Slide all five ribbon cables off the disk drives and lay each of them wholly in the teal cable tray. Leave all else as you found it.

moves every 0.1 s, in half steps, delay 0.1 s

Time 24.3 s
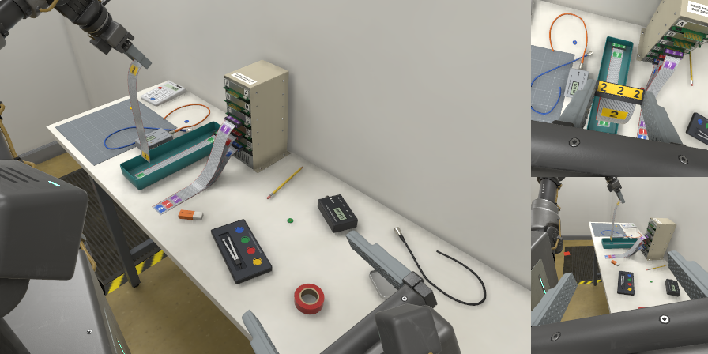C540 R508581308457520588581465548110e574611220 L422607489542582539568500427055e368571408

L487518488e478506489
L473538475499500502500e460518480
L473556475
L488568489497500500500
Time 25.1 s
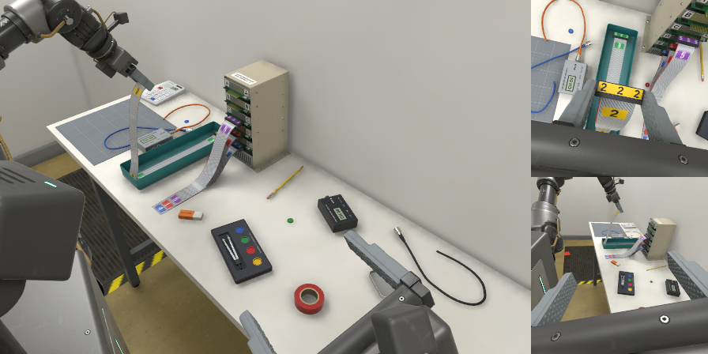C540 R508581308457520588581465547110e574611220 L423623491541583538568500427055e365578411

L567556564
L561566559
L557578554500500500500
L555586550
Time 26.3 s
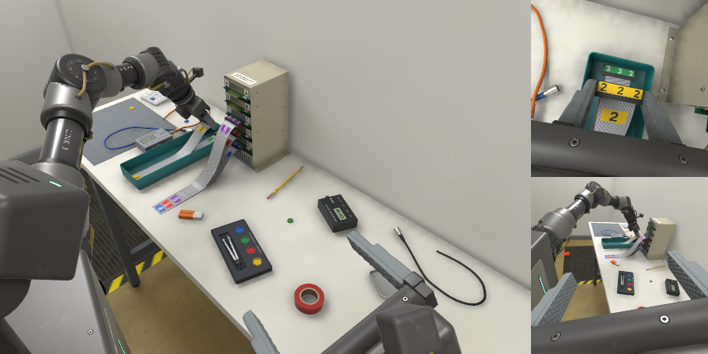C540 R508581308457520588581465547110e574611220 L454673520537586535568500427055e404598437

L511554508
L506540505
L503522502
hold
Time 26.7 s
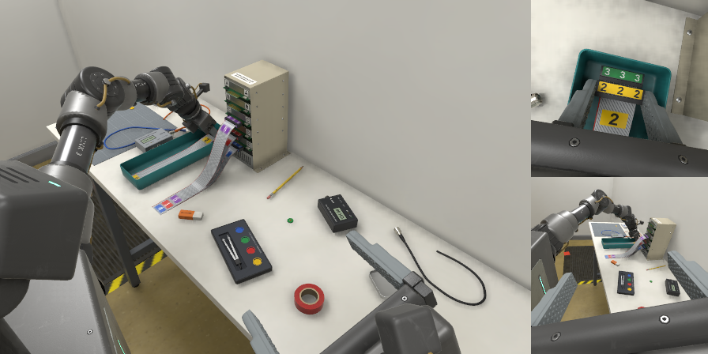C540 R508581308457520588581465547110e574611220 L457685522537586535568500427055e409605439

hold
hold
hold
L500500500500500500510
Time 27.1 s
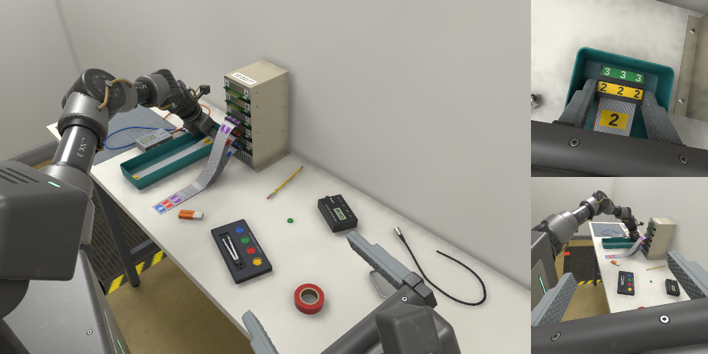C540 R508581308457520588581465547110e574611220 L457686522538586535568500427055e409606439

L500500500500500500505
hold
hold
L498486496
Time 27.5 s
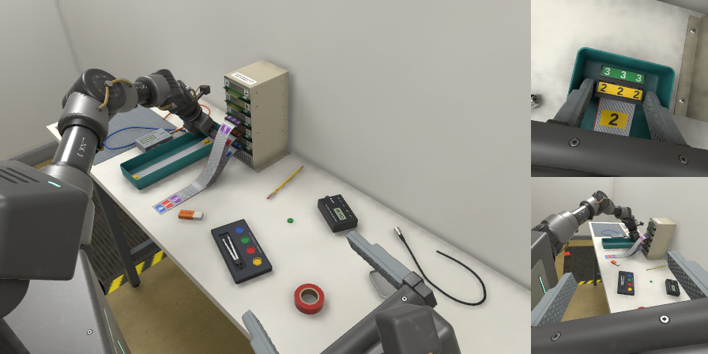C540 R508581308457520588581465548110e574611220 L457686522538586535568500427061e409606439

L490462490
L482434484
L472414477
L464404471500500500508e439454478
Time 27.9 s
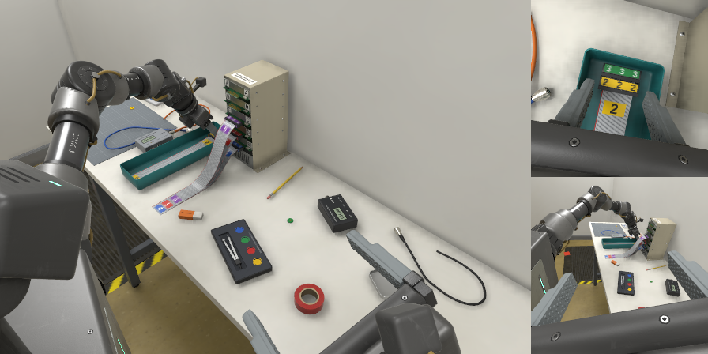C540 R508581308457520588581465548110e574611220 L455679520538586535568500427060e405601437

L457406468500500500500e433458473
L458408462501500498500e433460470
L464408454e438460467
L488420439500498500500e447466468
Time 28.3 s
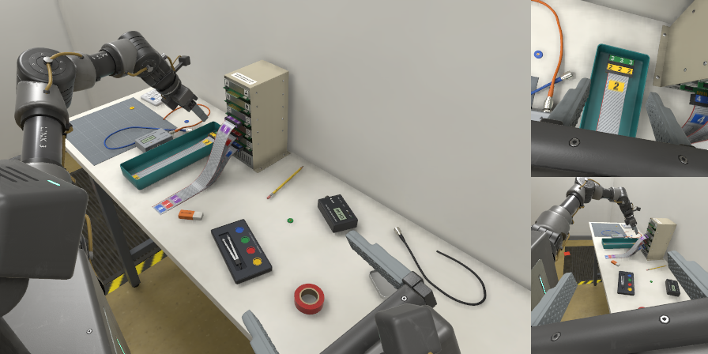C540 R508581308457520588581465548110e574611220 L446657513539585536568500427068e392592432

L520438423e459470472
L550464415e477476481
L568484414e494482491
L575496419
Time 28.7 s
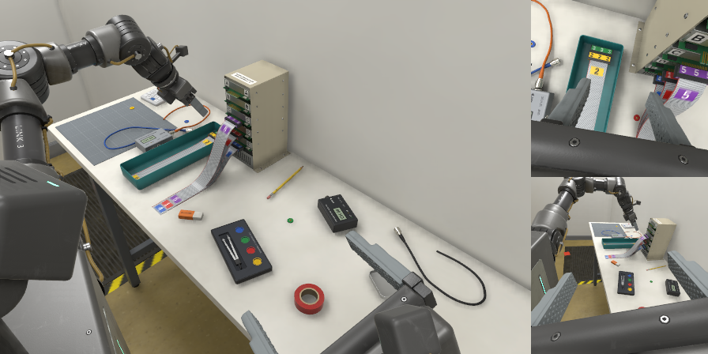C540 R508581308457520588581465548110e574611220 L452646497538584537569501427068e382586426

L576502424
L570506445
L562512473
L549518501
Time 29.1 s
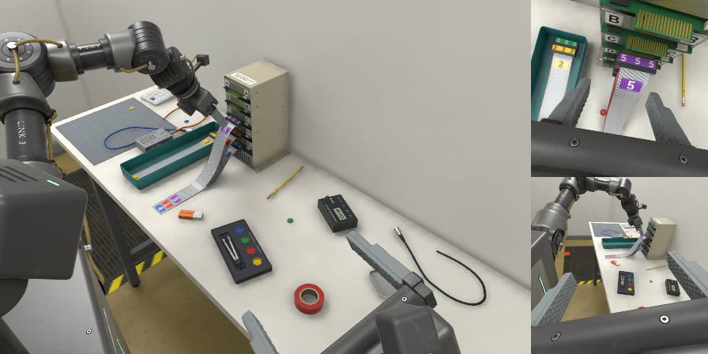C540 R508581308457520588581465547110e574611220 L467647484538585537569501428068e386582426

L537520520
L529518524
L525514523
L518508516
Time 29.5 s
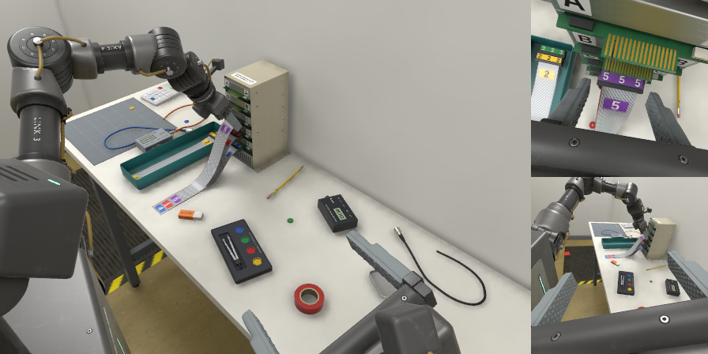C540 R508581308457520588581465547110e574611220 L474651487538585536569500427068e395581428

L508504509
hold
hold
hold
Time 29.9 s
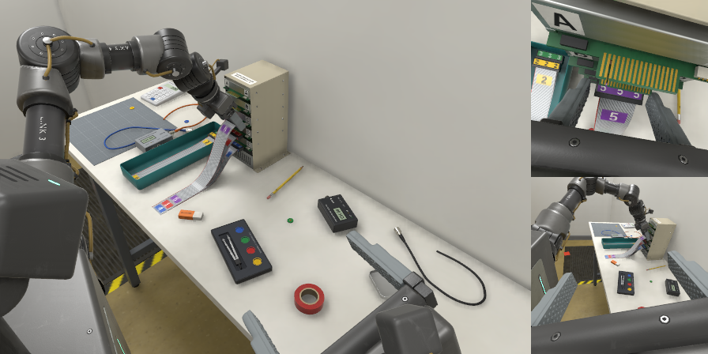C540 R508581308457520588581465547110e574611220 L476652489538585536569500427068e399581429

L501500498500500500460
L501500498500500500460
L500500500500500500460
L501500498500500500490
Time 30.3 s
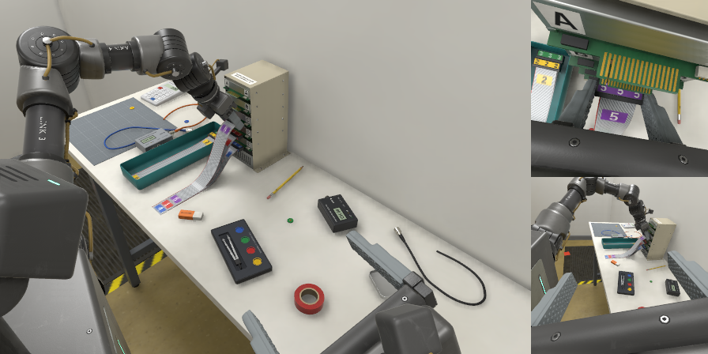C540 R508581308457520588581465548110e574611220 L476652489538585537569500428055e399581429

L500500497500500500490
L493500492499500502490
L485498484496500502500
L476498475
L469496467
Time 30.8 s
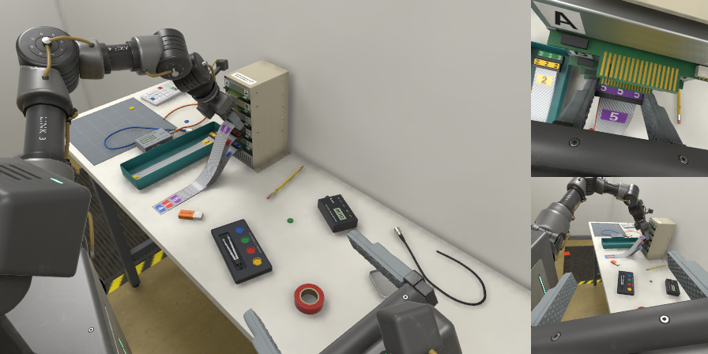C540 R509582308457520588581465548110e574611220 L476652489538585537569500428055e398581429

L469484467
L481468481
L483448485500500500500
L479426482503500500500
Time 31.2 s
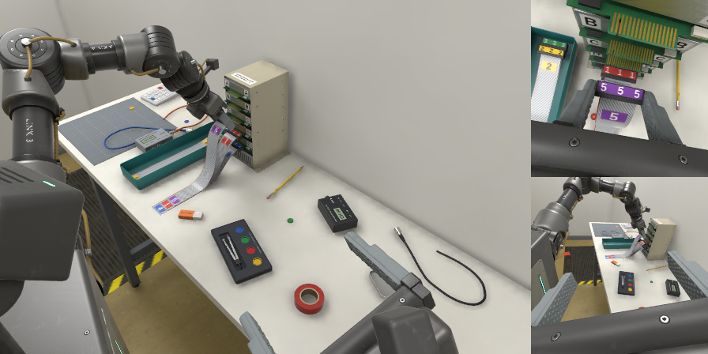C540 R508581307457520588581465548110e574611220 L470649484538585536569500427055e392580427

L469410472
L456408465501500498500
L445416467501500498500
L436422473501500498500e443490463
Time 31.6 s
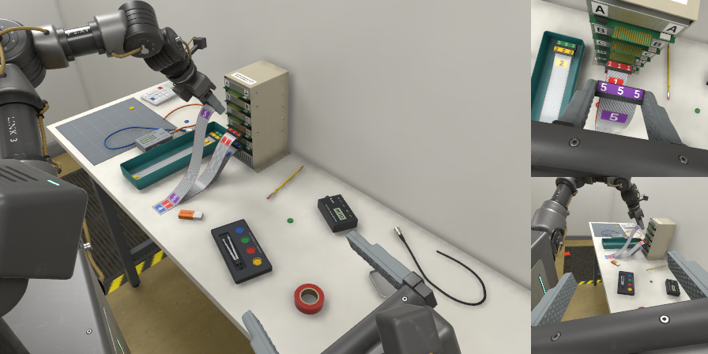C540 R508581308457520588581465548110e574611220 L464632478539585537569500427055e384574421

L426426485501500498500
L422430497501500498500
L420438518
L418450534503500500500e477480468
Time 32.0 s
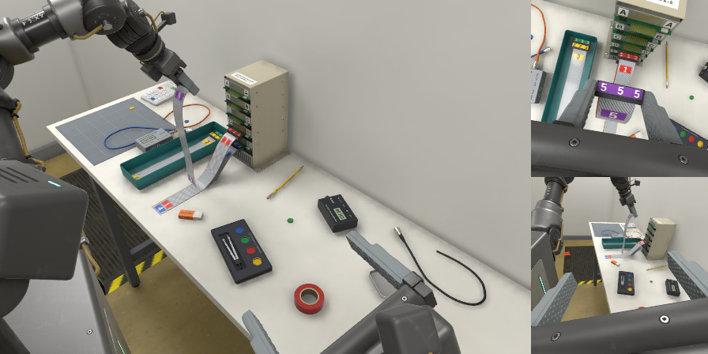C540 R508581308457520588581465548110e574611220 L450616475541583538569500427055e373572413

L418466544e483478470
L420476548503500500500e488484479
L429484542
L442494535501500498500
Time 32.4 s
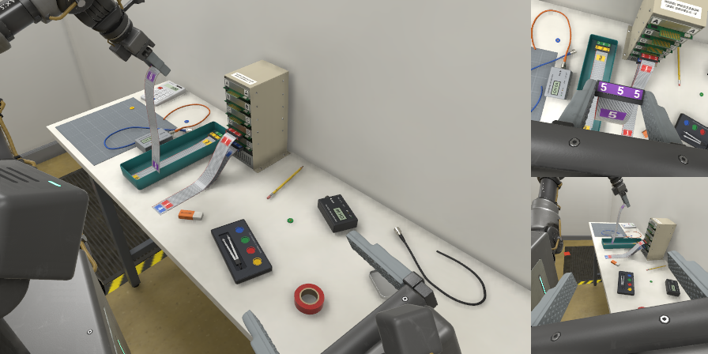C540 R508581308457520588581465548110e574611220 L433608483541582539568500427055e369569408

L457500528
L469502519
L483500510
hold
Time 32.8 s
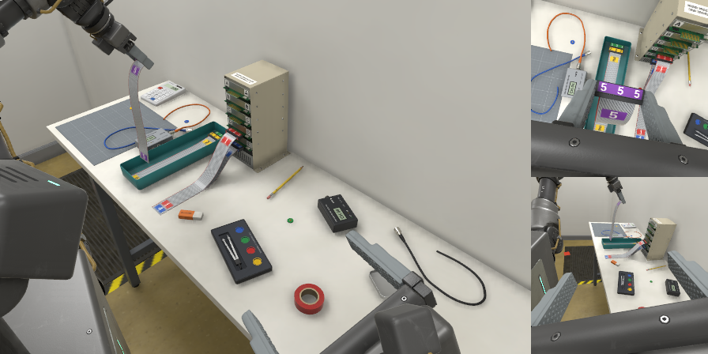C540 R508581308457520588581465548110e574611220 L423607489542582539568500427055e368569407

L500498500
hold
hold
hold
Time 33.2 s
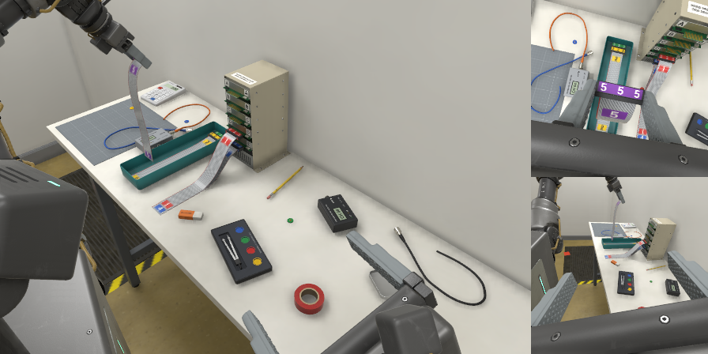C540 R508581308457520588581465547110e574611220 L422607489542582539568500427055e368569407

hold
hold
hold
hold
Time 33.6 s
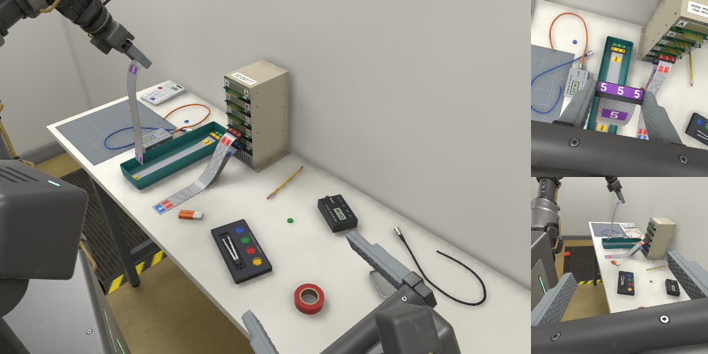C540 R508581308457520588581465547110e574611220 L422607489542582539568500427055e368569407

hold
hold
L485518487
L473538475499500502500
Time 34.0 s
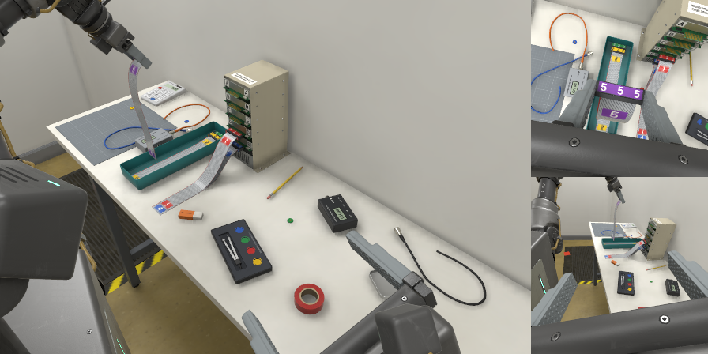C540 R508581308457520588581465548110e574611220 L422607489542582539568500427055e368569407

L475558477
L490568490
L528562523499502502500
L561548555
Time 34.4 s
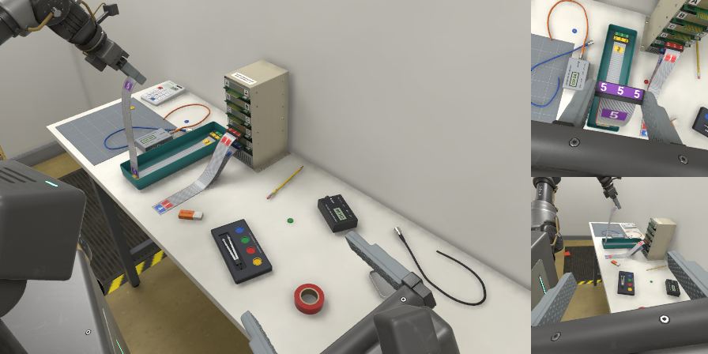C540 R508581308457520588581465548110e574611220 L418618486542582539568500427055e360578407

L578544570
L578548570
L569554565500498500500
L565562563
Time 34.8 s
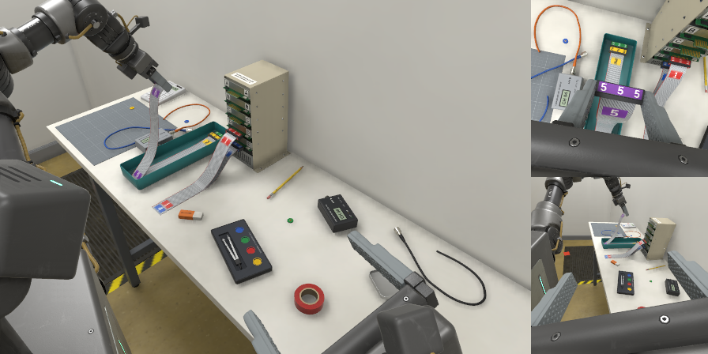C540 R509581308457520588581465547110e574611220 L430627496541583538568500426055e373580418

L563572559500500500500
L562578558
L560582554
L555586550500500500500
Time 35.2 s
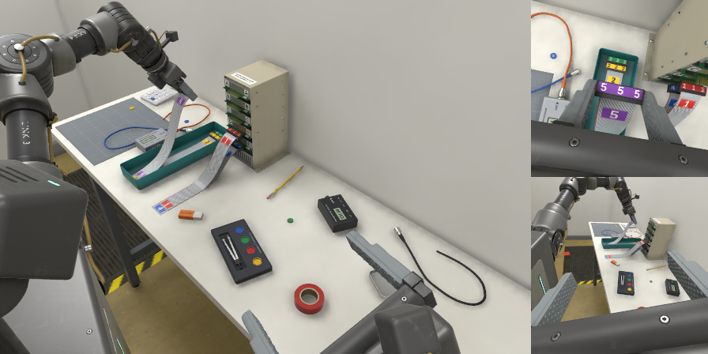C540 R508581308457520588581465547110e574611220 L443641509540584537568500427055e388584428

L547590544
L543594539500500503500
L536594532
L530588527500500500500
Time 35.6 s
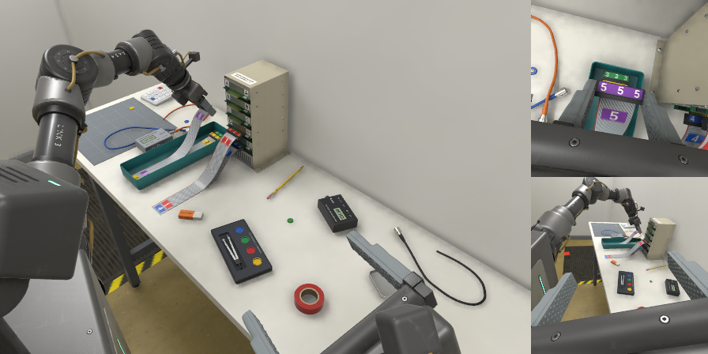C540 R508581308457520588581465547110e574611220 L455661520539585536568500427055e403593435

L523580519
L518568513
L511556508
L506540505
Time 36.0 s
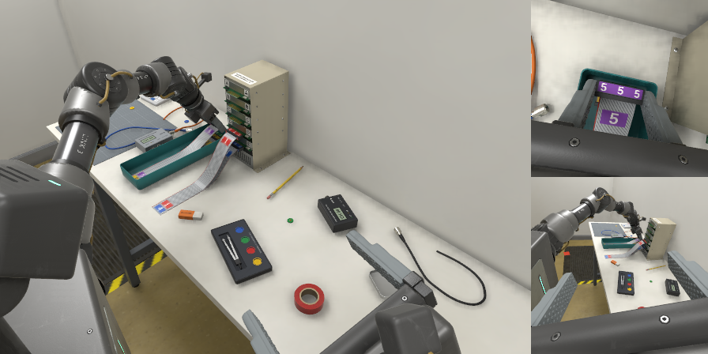C540 R508581308457520588581465547110e574611220 L459677524539585536568500427055e412603439

L504522501
L501508498
hold
hold
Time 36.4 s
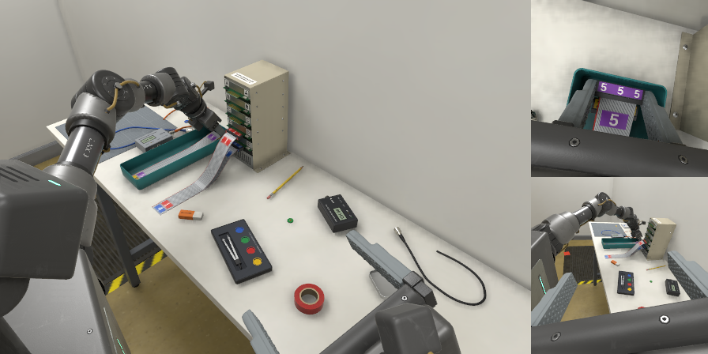C540 R508581308457520588581465547110e574611220 L461684525539585536568500427055e413607439

hold
L500500500500500500510
L500498500500500500505
L500498500
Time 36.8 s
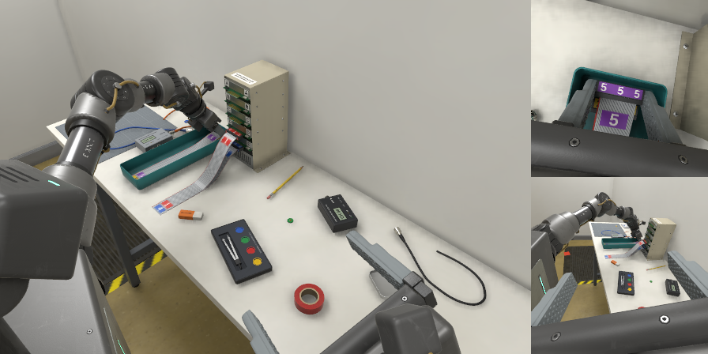C540 R508581308457520588581465548110e574611220 L460684525539585536568500427055e413607439

hold
L500500500
hold
L497488498
L490466490
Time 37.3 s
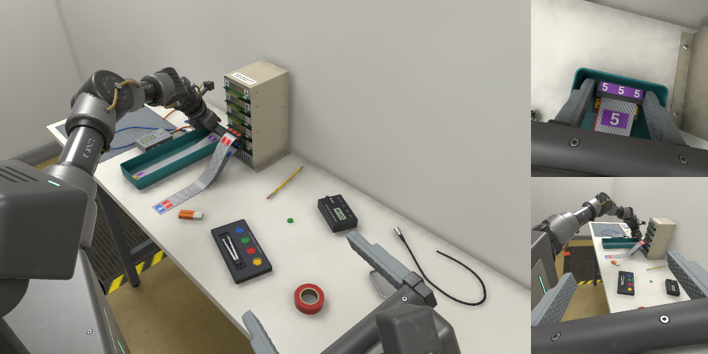C540 R508581308457520588581465548110e574611220 L460684525539585536568500427060e413607439

L479442482
L464424471
L453422463501500498508e419456478
L444432458e405478474
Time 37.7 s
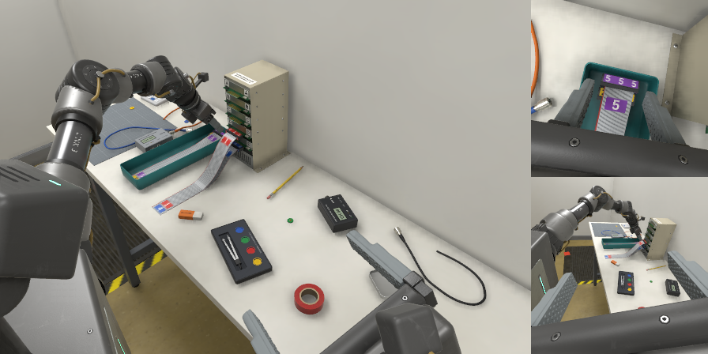C540 R508581308457520588581465548110e574611220 L456674522539585536568500427060e406599437

L447442454501498498500e403494473
L464450441501498498500
L485454429501500498500
L515466419
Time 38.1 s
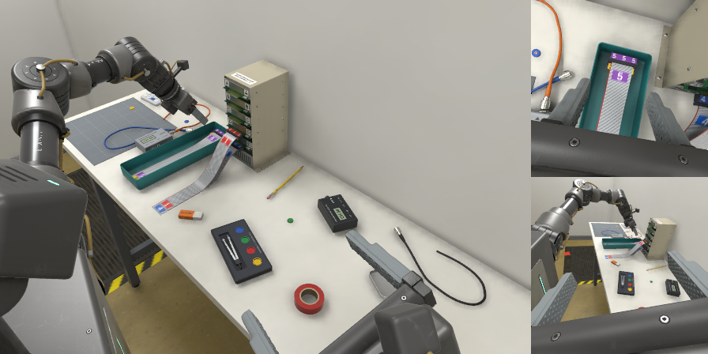C540 R508581308457520588581465548110e574611220 L446661512540583538569500427068e386597431

L543480415
L563494417
L573498422
L571504431
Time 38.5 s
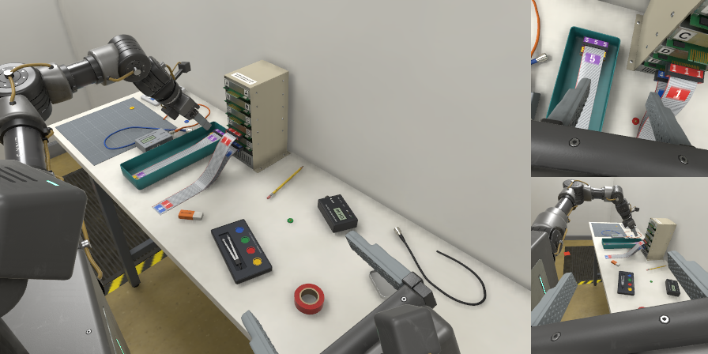C540 R508581308457520588581465548110e574611220 L454656495541583539569500427068e378597429

L568506441
L558510468
L550514497
L538518516
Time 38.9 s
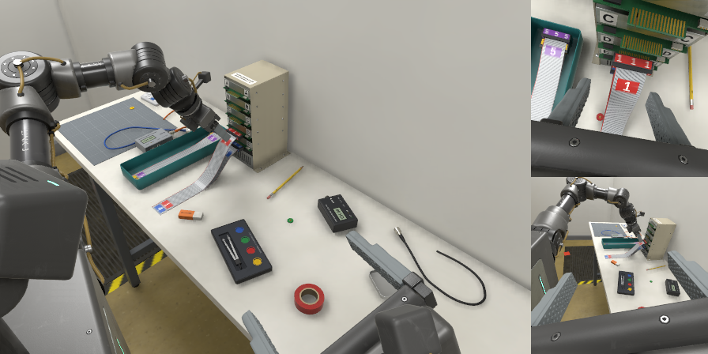C540 R508581308457520588581465547110e574611220 L467657483540583539569501427068e385592430

L529518521
L525514523
L522510521
L512506514
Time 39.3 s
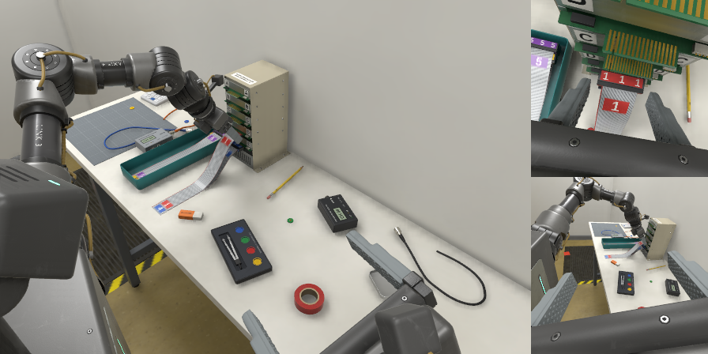C540 R508581308457520588581465547110e574611220 L474661487540583538569500427068e393589431

hold
hold
hold
hold
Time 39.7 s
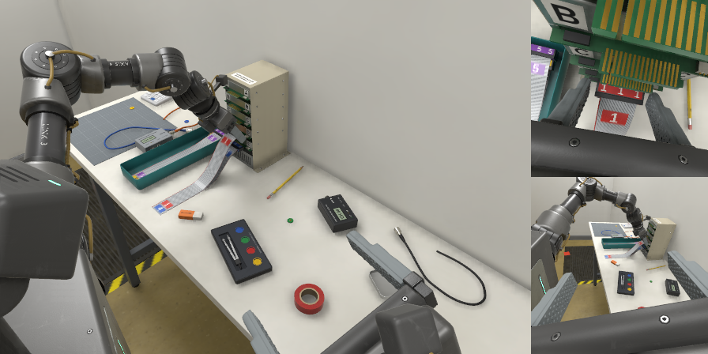C540 R508581308457520588581465547110e574611220 L476662489541583538569500427068e396589432

L501500498500500500460
L501500498500500500460
L500500500500500500460
L500498500500500500460
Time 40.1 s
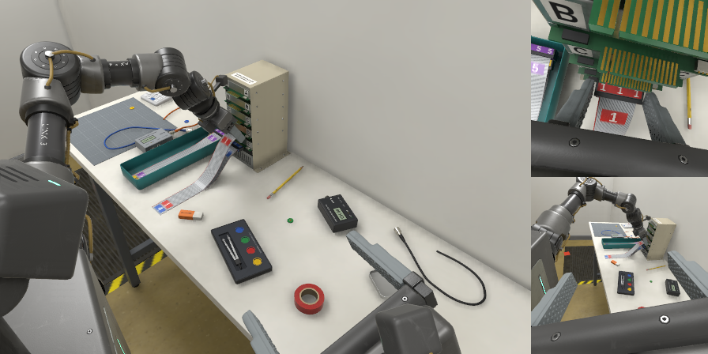C540 R508581308457520588581465547110e574611220 L476662489541583538569500427055e396589432

L500498500500500500490
L500498500500500500490
L498498499500500500490
L493500492499500502500
L485500487498500503500
L476498475
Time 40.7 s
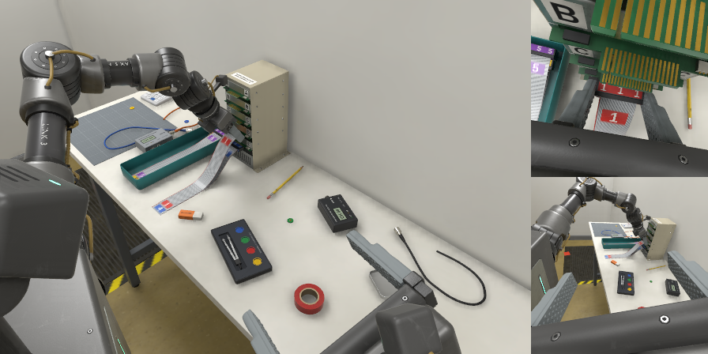C540 R508581308457520588581465548110e574611220 L476662489540583538569500427055e395589432

L469496467
L469486467
L481468481
L490450493
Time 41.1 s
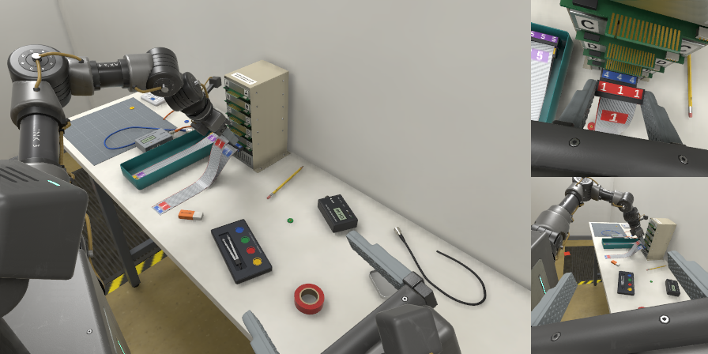C540 R508581308457520588581465548110e574611220 L471660484540584538569500427055e390590431

L496426495500500500500
L491404488e488462479
L481398479501500498500
L467404473
